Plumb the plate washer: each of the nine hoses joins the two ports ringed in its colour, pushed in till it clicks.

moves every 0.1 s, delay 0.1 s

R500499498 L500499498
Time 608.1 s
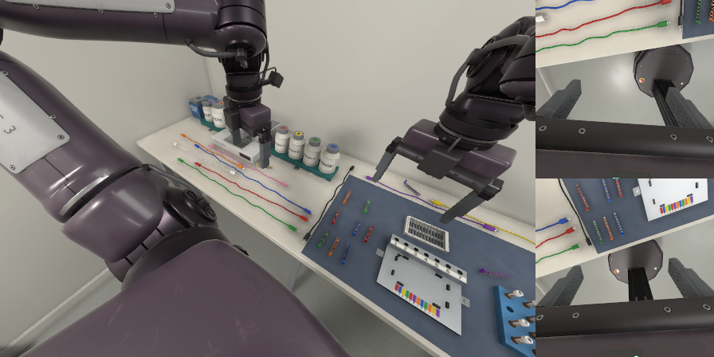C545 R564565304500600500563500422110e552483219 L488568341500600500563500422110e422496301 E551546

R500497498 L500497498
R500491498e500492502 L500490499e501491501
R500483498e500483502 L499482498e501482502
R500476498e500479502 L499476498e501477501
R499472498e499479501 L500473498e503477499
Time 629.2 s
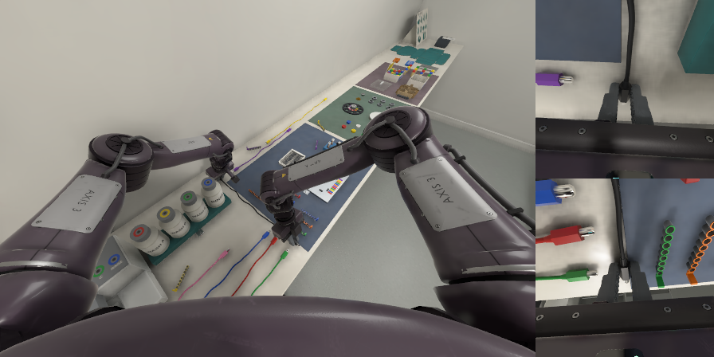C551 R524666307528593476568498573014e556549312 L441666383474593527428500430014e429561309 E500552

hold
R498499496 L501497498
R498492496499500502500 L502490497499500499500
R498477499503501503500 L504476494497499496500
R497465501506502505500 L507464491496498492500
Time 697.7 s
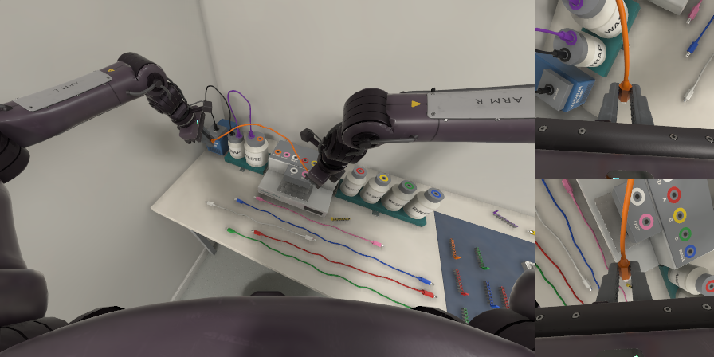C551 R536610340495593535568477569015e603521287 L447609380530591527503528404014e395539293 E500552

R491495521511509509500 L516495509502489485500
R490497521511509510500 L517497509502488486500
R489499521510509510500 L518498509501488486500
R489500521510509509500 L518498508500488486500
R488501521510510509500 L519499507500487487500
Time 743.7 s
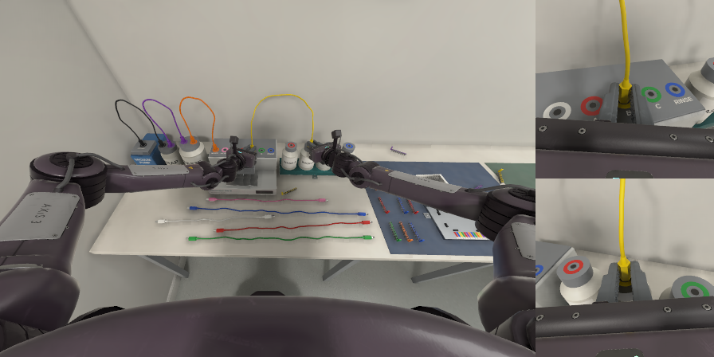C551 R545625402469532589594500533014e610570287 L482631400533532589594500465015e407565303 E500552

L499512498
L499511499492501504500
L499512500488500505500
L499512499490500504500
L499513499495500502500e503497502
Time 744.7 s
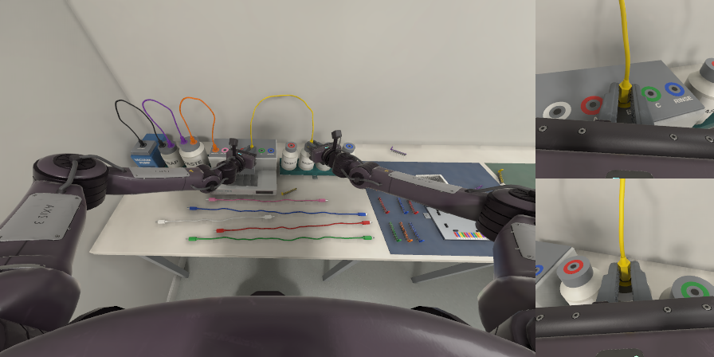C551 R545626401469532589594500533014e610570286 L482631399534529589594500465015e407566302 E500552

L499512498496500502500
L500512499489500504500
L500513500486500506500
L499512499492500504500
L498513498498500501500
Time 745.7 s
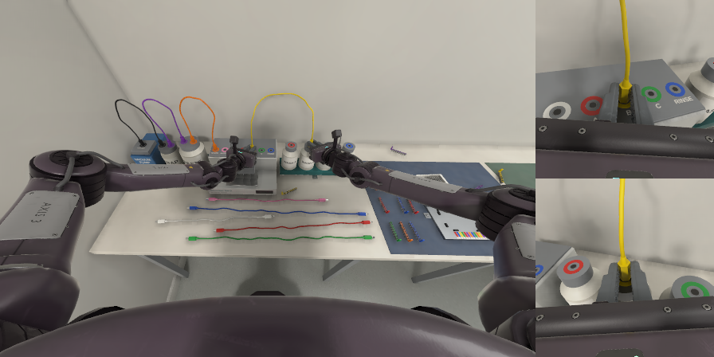C551 R545625401469532589594500533014e610570287 L482631400533532589594500465015e408564303 E500552

L498521497494501503500
hold
hold
R500515498495500498500 L498515498496500502500
R500509498497500499500e500495502 L499509498497500502500
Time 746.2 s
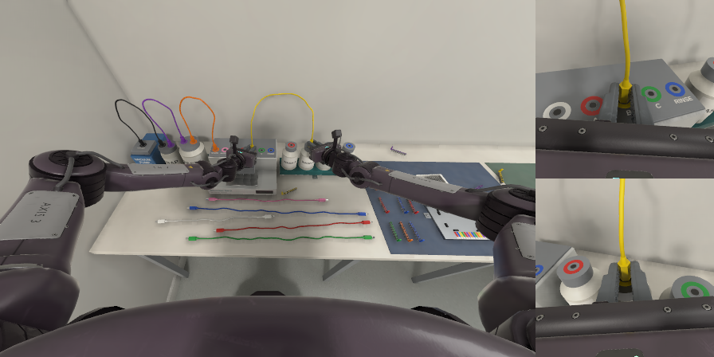C551 R545625401469532589594500533014e610570287 L482631400533532589594500465015e407564303 E500552

R500503499498500499500e501495501 L499503499499500501500
R500498499499500499500 L499497499500501501500
R500497498500500500500 L499496499
R500497498 L499496499500500500500
hold
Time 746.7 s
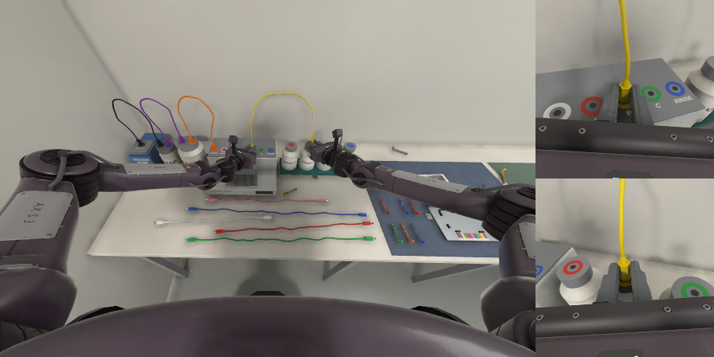C551 R545625399469533589594500533014e611568283 L482630397534533588593500464015e405562299 E500552

hold
hold
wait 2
R499497498501500500512 L499496499501500500512
hold
hold
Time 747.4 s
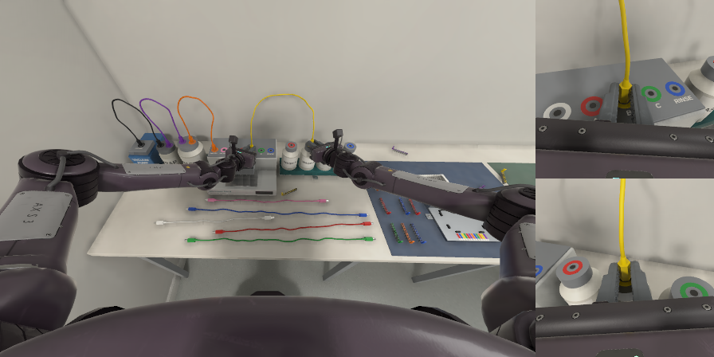C551 R545625398469533589594500533014e611568282 L482630397534534588593500464015e405562299 E500552

hold
hold
R501501496 L498503495
R502498492 L497499491500500500495
R504493484499500499500 L494493483
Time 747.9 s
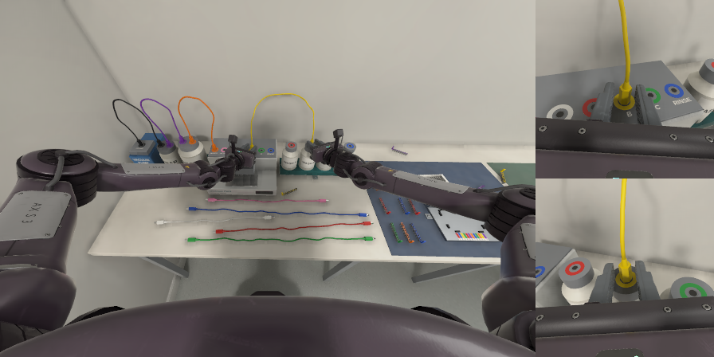C551 R545624398469532589594500533026e611568283 L481629396534533588593500464027e405562299 E500552

R507488475 L491488475500500501500
R507484472500498497500 L488483473500502503500e480485488
R503483473500495494500 L488480474500505506500e481479489
R500484478500492490500 L488479479500507510500e481478487
R497486482499490487500 L487480482499510513500e478484482
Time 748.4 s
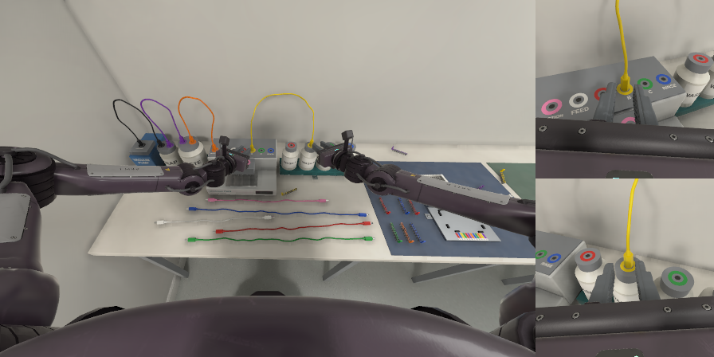C551 R548617387468534588593496536026e619563274 L477622386535534587592505461022e395555294 E500552

R495486483498489485500 L487480484498511514500e478486480
R495487482498489485500 L487481484498511515500
R496489481497490485500 L487484483498511515500
R497492481496490485500 L487487483497510515500
R496494482496489485500 L487491483496510515500
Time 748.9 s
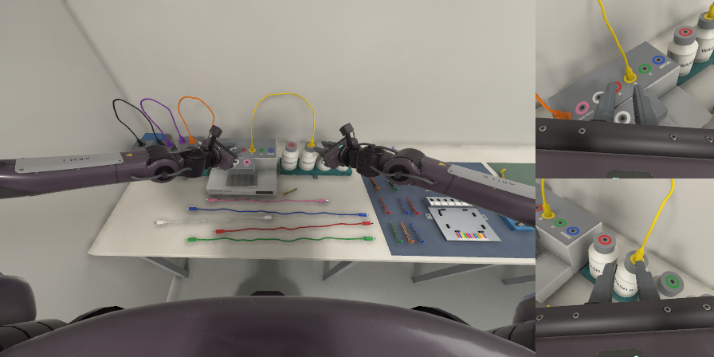C551 R546610376462549579578472555026e623555268 L469611376541548578577529442022e384546283 E500552

R497496483495490486500 L487493484496510515500
R497498483494491486500 L486496484495510515500
R497499482494490485500e497488508 L486498483494510515500e499484495
R497500481494490485500 L485500483494509515500e501483497
R498501481493491485500 L485501482493508515500e503486500
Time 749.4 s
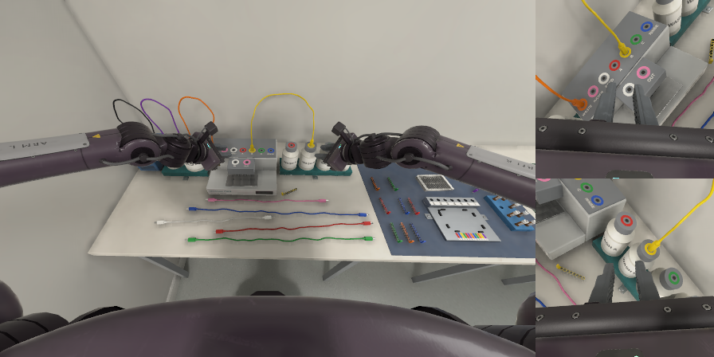C551 R545609367464566566556459572026e623550268 L462609367538566565554541426022e380538276 E500552

R498503481492492485500 L486502482492508515500e504488502
R498502481491492486500 L486502483492508515500e505488504
R498502481491493486500 L485502483492508515500e508487506
R499501483491493485500 L486501484491507515500e507492508
R500502485490493485500 L488501486491506515500
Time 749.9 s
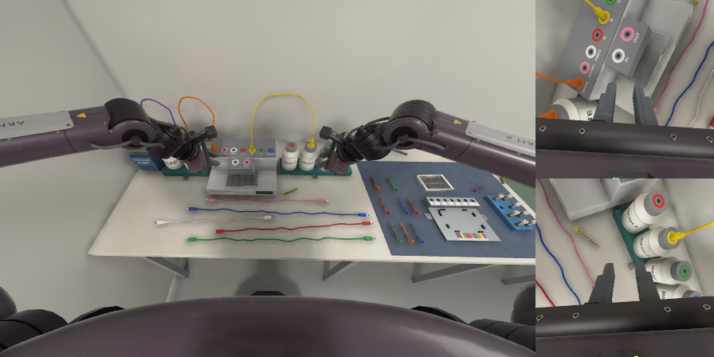C551 R544610357476584549532459585026e620545275 L454610358525584549529541414022e382531276 E500552

R501501489490494486500 L491502490490506514500
R502503492489495486500 L494503493490506514500
R503504495489495485500e472484528 L497503495490505515500
R503508496489495485500e468479527 L497507496489504515500
R503513496489496486500e465477525 L497513496489504515500
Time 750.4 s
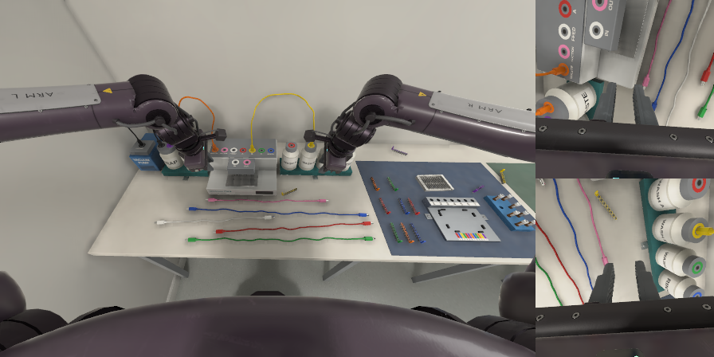C551 R545612353496595530512471595026e608537288 L450612354505595530510529405022e391525285 E500552

R503521496488497486500e461481525 L497522496489504515500
R503529496488497486500e456488526 L496530496489503514500
R504536496488498486500e451495526 L496537496489502514500
R504541496489499486500e449509526 L496542496489501515500
R504544497491499486500e453523523 L497544496491500515500
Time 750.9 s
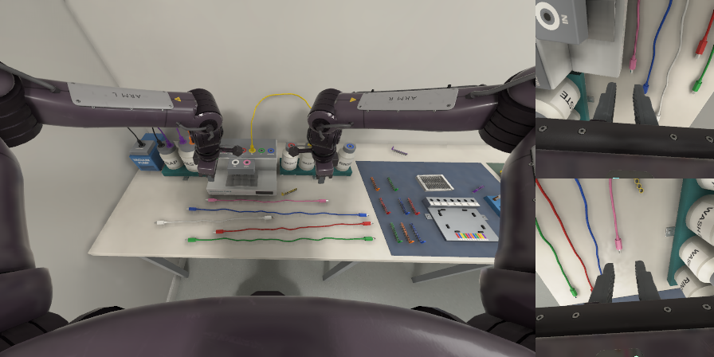C551 R547628351521597508502492600026e587529302 L448628352479597509499509400022e411525300 E500552

R504545497494500486500e453531520 L497545497494500515500
R503537497497501488500 L497537497497500512500
R502526497499500491500 L498525498499500508500
R501513497500500495500 L498513498501499505500
hold
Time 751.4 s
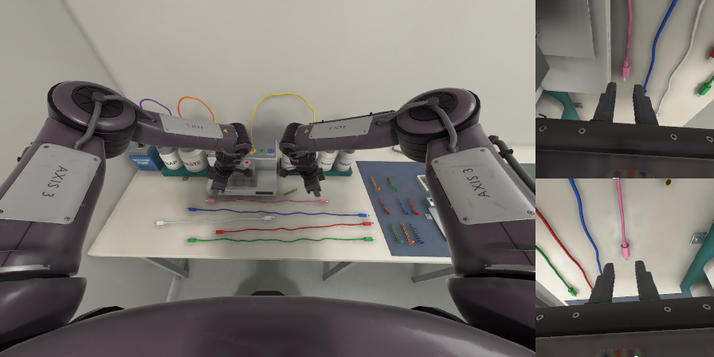C551 R548648350542591499501500600026e565541310 L447648351458591500498500400022e432539309 E500552

hold
hold
hold
hold
R500500499
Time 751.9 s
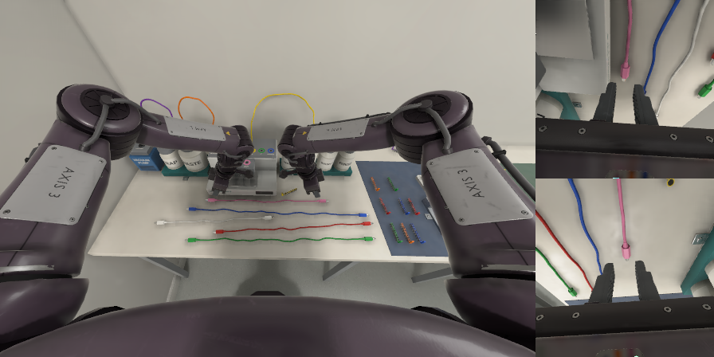C551 R548648350542591500501500600026e564543310 L446648351457590501499500400022e434540310 E500552

R501500499
hold
hold
R501500498 L500500499
R503503499 L498504498
R507508499 L495509497499500500500
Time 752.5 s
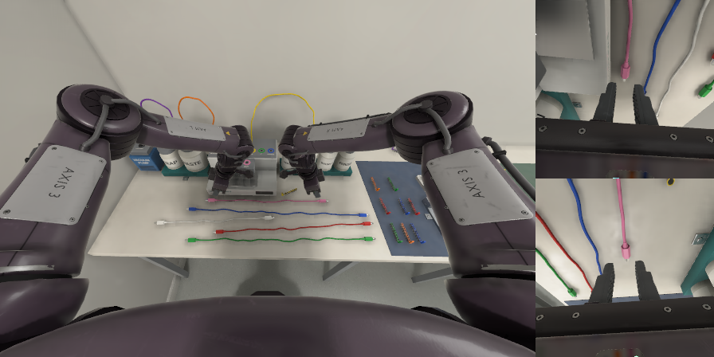C551 R549649350542591500501500600026e564543310 L446648351458591501499501400022e434540310 E500552

R511515499500499500500 L491515497
R514520499 L488520498
R515522499 L487522498
R514521499 L487521498
R510520498 L490520499
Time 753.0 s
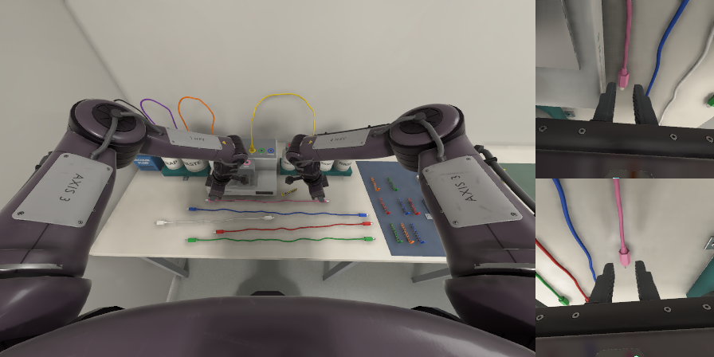C551 R555658350542591500501500600026e567548310 L441658350458591500499499400022e432546310 E500552

R507517499 L493517499e499520500
R504512499 L496512499
R502508498 L497508498
hold
L500500498
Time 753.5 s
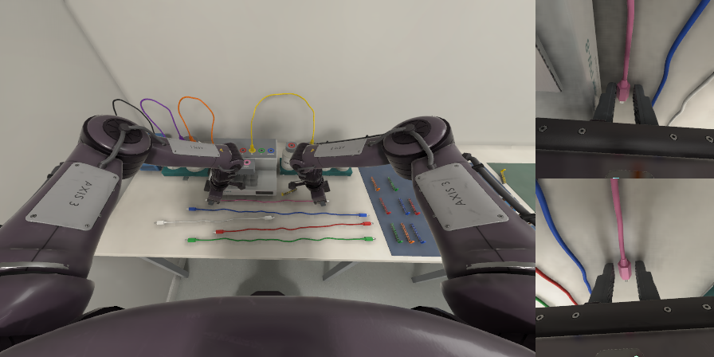C551 R558666350542591500501500600026e567553310 L438666350457590500499500400022e431553310 E500552

hold
R500500499500500500482 L500500499500500500486
hold
hold
hold
hold
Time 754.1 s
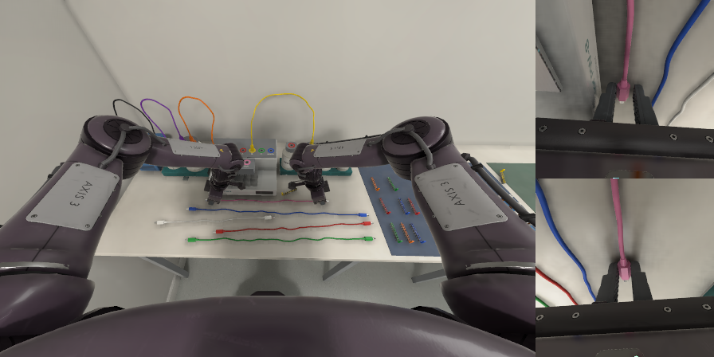C551 R558666351542591500501500600015e567554310 L438666351458591500499500400016e431553310 E500552

L500500498
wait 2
R500495499 L501495498
R499487499500500501500 L502487498500500498500
R497474499501501505500 L503474499501499495500
R495463498502502509500 L504464498502498491500
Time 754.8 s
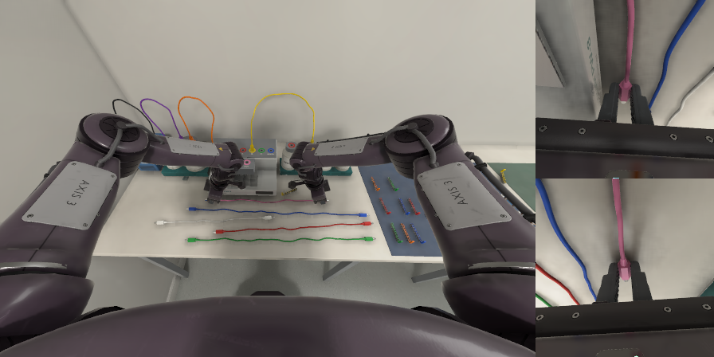C551 R558664350542591500500500600015e568552310 L438664350458591500499500400014e429551309 E500552

R494458497503503512500e529468491 L506458498503496487500
R493458497504504514500 L507457499505495485500
R491461499507505514500 L507461501508495485500
R491465501508505514500 L505465503510495486500
R491468503508505514500 L502468506510494486500e467486477
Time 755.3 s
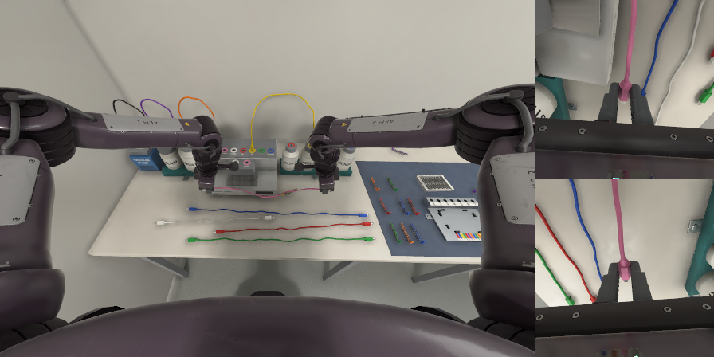C551 R555645350523597504506494600015e587536303 L441645351478597505506507400014e409537302 E500552

R490469505509506514500 L498469508510493486500
R487471507509506513500 L496471510510492487500
R483472508509507513500 L496472512510491487500
R479474510508507513500e510496491 L497474515510491487500
R477475511508507512500 L498475516510491487500
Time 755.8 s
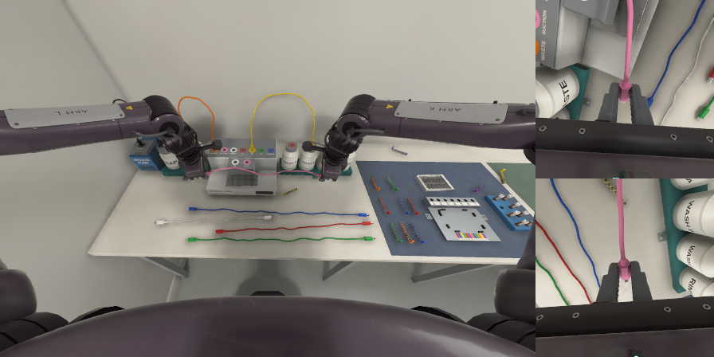C551 R547626354497598521522480595015e602532293 L441626356503597525524523406014e391532288 E500552

R474476513508508513500 L498476517510490487500
R472478513507509513500 L499477519509489487500
R471480513507509513500 L500479519508489487500
R469481514507509513500 L500481520508489488500
R468482514507509512500 L500483520508489488500
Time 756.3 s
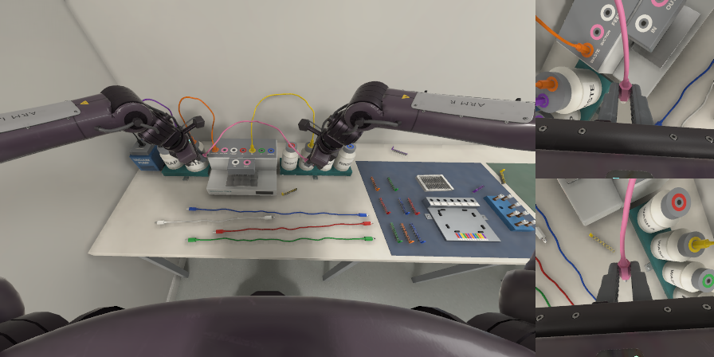C551 R535615361480592535540475588015e604532291 L440614366518589542546530417014e382535278 E500552

R467483514506510512500e490502509 L501484520507488488500
R466486513506510512500e488502510 L501485521507487488500
R465488513506510512500e487505512 L502488521506487488500e502504503
R465493513505511513500e485509514 L504493520505487488500e503504505
R466498513505511513500e482512515 L506498520505487488500e504506508
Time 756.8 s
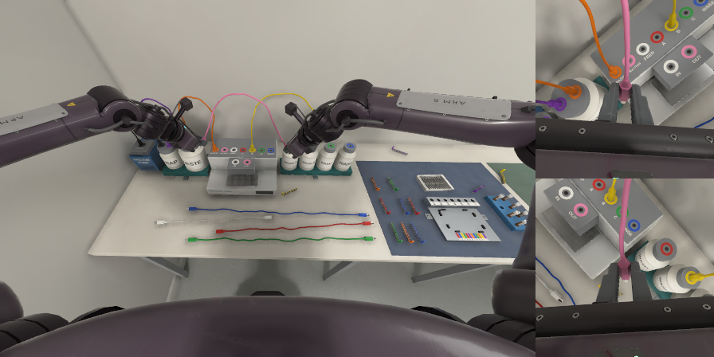C551 R514605369468580551563478574015e600534295 L440605379526576560573525436014e381538276 E500552

R466506511504511512500e479514516 L508505519505487488500
R465511510504511512500 L509511518504486488500
R465515509504511512500 L509516517503486488500
R466518507503511512500 L512518516503486489500
R465519506502512510500 L515518516502486491500
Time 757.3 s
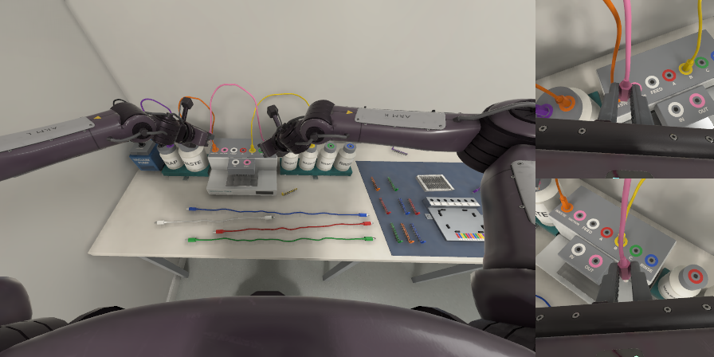C551 R495610376463567564581490557015e589542303 L444610390525565571591510459014e383544281 E500552

R466517504502511508500e464519513 L517516514502486493500
R473511502502509505500 L515511510501489495500
R483506500501506503500 L511505505501493498500
R492502498 L506501501501496500500
L503499499
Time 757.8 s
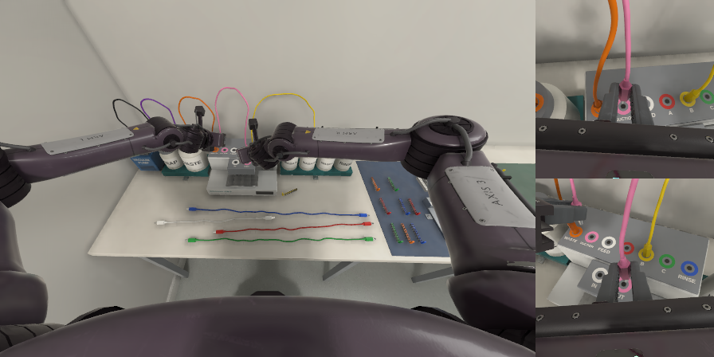C551 R479618379467561572591500541015e574552309 L451618397516561578598500480014e391549289 E500552

L502499498500500500500
hold
hold
hold
R500504500504500501500 L500504499504500500500
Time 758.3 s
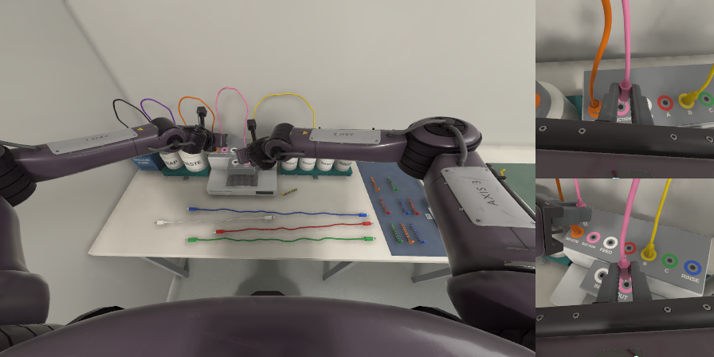C551 R478618379467561572591500541015e573552309 L452618397515560578598500481014e391550290 E500552

R500509500508500503500 L500509500508500499500
R500515499511500505500 L500515500511501498500e500514499
R500517499513501506500 L500517499513501497500e502515501
R500517498510500504500e492508501 L500516499511500498500
R501512499506500502500e492505501 L500512499506500499500
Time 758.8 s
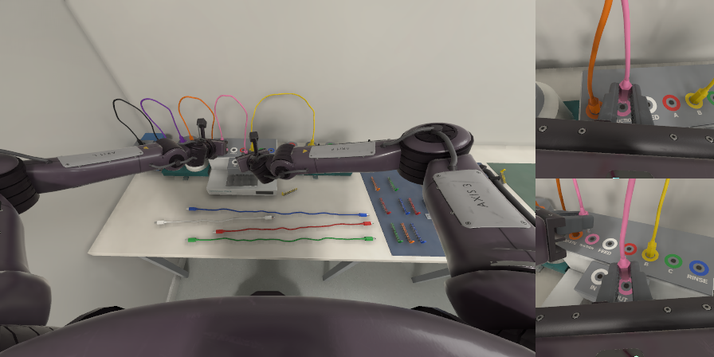C551 R477624379464547581591500541015e573556309 L451624398517548586598500481014e390554289 E500552

R501509499e493503501 L501509499
R502509498500500501500 L502510497
R501506499499500500500 L501509497
R501508500 L501511498497500501500
hold
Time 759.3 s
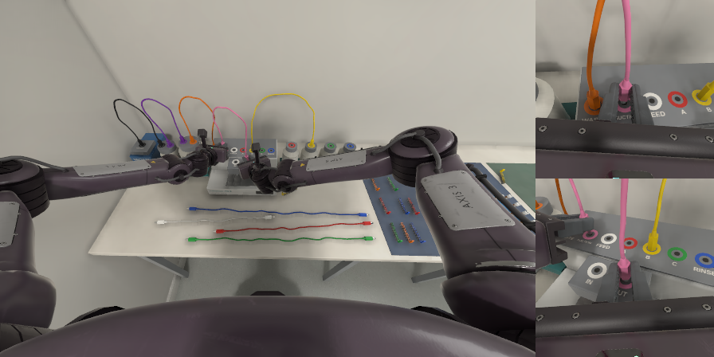C551 R477629380464542583591500540015e570558310 L451628399517541590598500481014e392558291 E500552

hold
hold
hold
L501507498
L500503498
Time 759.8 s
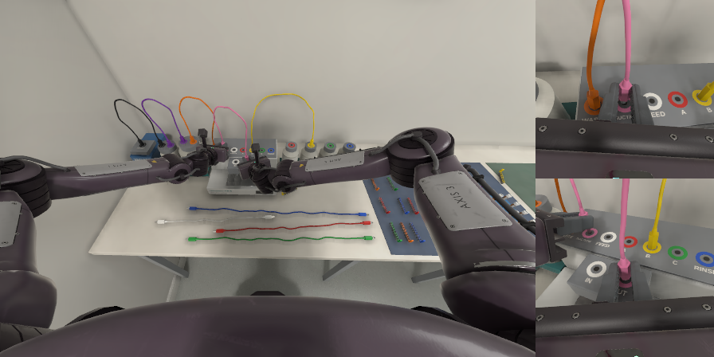C551 R477629380464542583591499540015e570558311 L451628399517541589598500482014e392558292 E500552

L501499499498501500500
L502498500500500500500
L502500501
L502504500500500500500
L501508499499500500500
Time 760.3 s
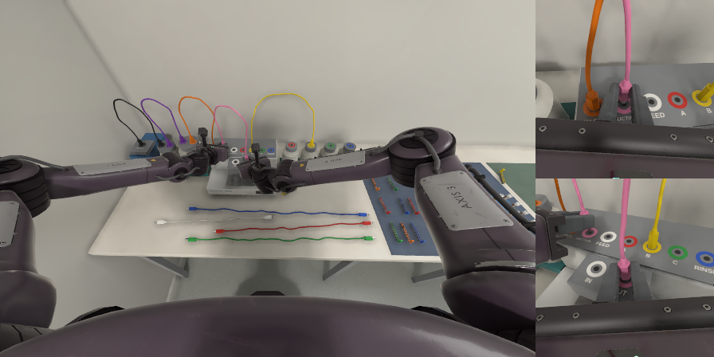C551 R477629380463542583591500541015e570558310 L451628399517542589598500481014e392558291 E500552

L501511499
hold
L501511499497501501500
hold
hold
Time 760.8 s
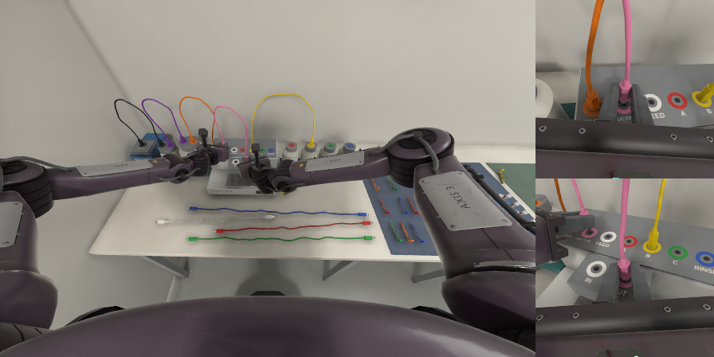C551 R477630381464542583591499540015e570558311 L451628400517541590598500481014e392559292 E500552

L500506499
L500502498
L500499496
L500497494500500500500
L500500495
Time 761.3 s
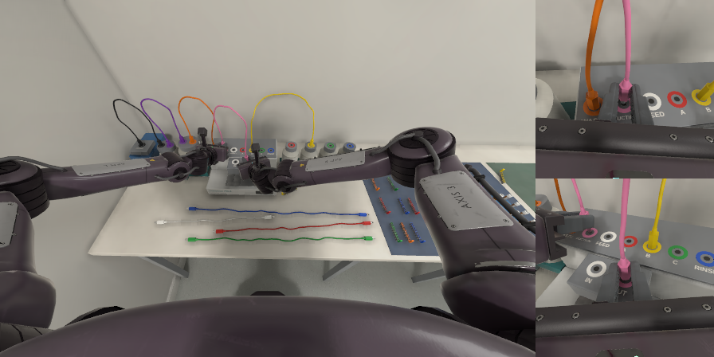C551 R477629380463542583591500541015e570558310 L451628399517543589598500481014e391558290 E500552

L500504498
L501507499499500501500
L501510499498500501500
L501511499
hold
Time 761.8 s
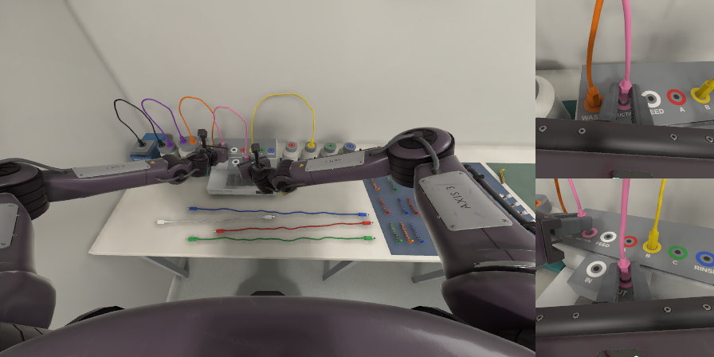C551 R477630380464542583591499540015e570558311 L451628398517542589598500481014e391559290 E500552

hold
L500507499
L500503499
L500499500e502495503
L501497502
L502496504501500500500
